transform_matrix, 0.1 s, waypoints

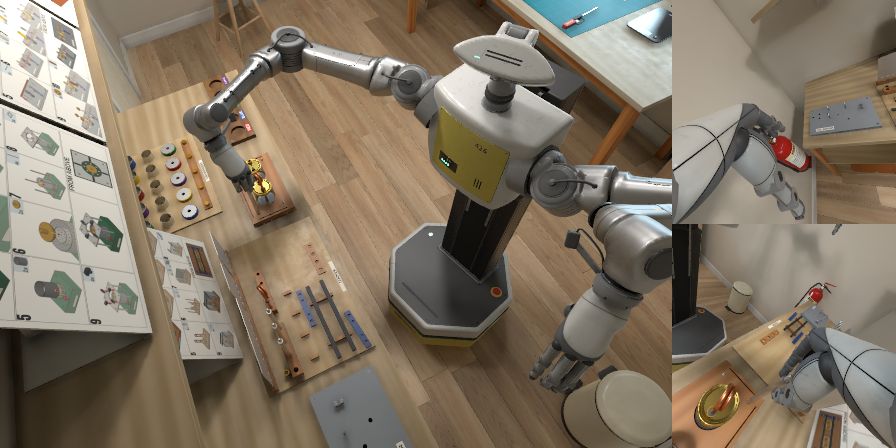R 580 -429 1035, 1 0 -100, 0 100 0, 8, tips 16 33 134, 16 68 136, 7 47 79, -11 44 71. L 424 439 1286, 0 0 -100, -97 -26 0, 104, tips 9 10 133, 25 -112 135, 6 -113 136, -11 -113 131. Base. Camera 795 396 2061, -27 -44 -85, -77 63 -8
right matrix: -1.000 -0.003 0.005 0.580 -0.003 1.000 0.002 -0.429 -0.005 0.002 -1.000 1.035; gripper: 0.008; thumb: 0.016 0.033 0.134; index: 0.016 0.068 0.136; middle: 0.007 0.047 0.079; ring: -0.011 0.044 0.071
left matrix: 0.261 -0.965 0.000 0.424 -0.965 -0.261 -0.001 0.439 0.000 0.000 -1.000 1.286; gripper: 0.104; thumb: 0.009 0.010 0.133; index: 0.025 -0.112 0.135; middle: 0.006 -0.113 0.136; ring: -0.011 -0.113 0.131
base: 0.000 0.000 0.000

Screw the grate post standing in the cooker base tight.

right matrix: -1.000 0.012 0.002 0.581 0.012 1.000 -0.001 -0.429 -0.002 -0.001 -1.000 1.034; gripper: 0.001; thumb: 0.017 0.037 0.134; index: 0.017 0.062 0.136; middle: 0.007 0.047 0.080
left matrix: 0.261 -0.965 0.001 0.425 -0.965 -0.261 -0.005 0.440 0.005 0.001 -1.000 1.286; thumb: 0.009 0.010 0.134; middle: 0.007 -0.112 0.135
